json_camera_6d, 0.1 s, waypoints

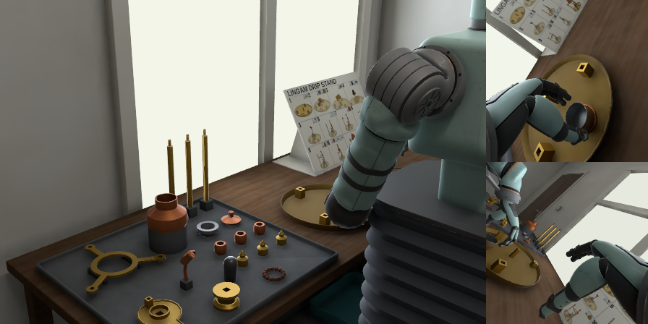R 448 -54 1665, -62 77 17, -76 -54 -36, 81, tips 13 -10 103, 20 89 104, 5 90 105. L 310 120 1511, 0 93 36, 36 34 -87, 54, tips 13 -6 105, 20 -73 105, 5 -73 106. Base. Camera 698, 0 -93 -36
{"right": {"position": [0.448, -0.054, 1.665], "rotation": [0.185, 0.351, -0.918, -0.764, -0.536, -0.359], "gripper": 0.081, "thumb": [0.013, -0.010, 0.103], "index": [0.020, 0.089, 0.104], "middle": [0.005, 0.090, 0.105]}, "left": {"position": [0.310, 0.120, 1.511], "rotation": [0.934, -0.125, 0.335, 0.358, 0.337, -0.871], "gripper": 0.054, "thumb": [0.013, -0.006, 0.105], "index": [0.020, -0.073, 0.105], "middle": [0.005, -0.073, 0.106]}, "base": [0.000, 0.000, 0.000]}

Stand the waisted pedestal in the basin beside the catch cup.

{"right": {"position": [0.449, -0.053, 1.665], "rotation": [0.192, 0.361, -0.913, -0.767, -0.526, -0.369], "gripper": 0.081, "thumb": [0.013, -0.010, 0.103], "index": [0.020, 0.089, 0.104], "middle": [0.005, 0.090, 0.105]}, "left": {"position": [0.306, 0.093, 1.497], "rotation": [0.933, -0.124, 0.337, 0.359, 0.336, -0.871], "gripper": 0.059, "thumb": [0.013, -0.003, 0.105], "index": [0.020, -0.077, 0.105], "middle": [0.005, -0.077, 0.106]}, "base": [0.000, 0.000, 0.000]}
